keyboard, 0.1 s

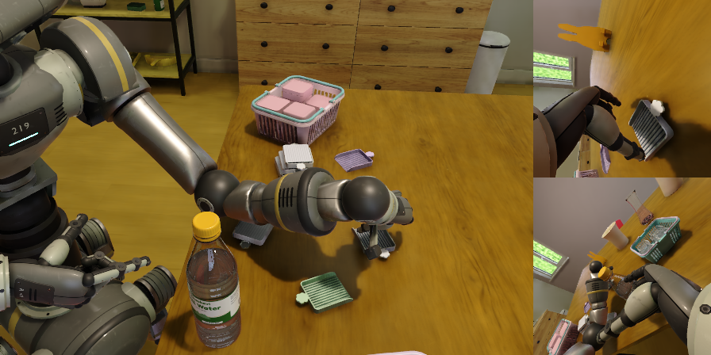R -194 386 368, 42 15 89, 84 30 -45, 61, tips 13 -11 103, 13 89 104, 5 37 62, -9 34 56, -18 32 50. L 229 590 605, -12 85 51, -97 0 -23, 55, tips 13 6 104, 13 -85 105, 5 -37 62, -8 -34 56, -18 -33 50. Camera 626, 0 61 79, 100 0 0

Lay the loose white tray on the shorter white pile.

R> x1 L> a1 s1
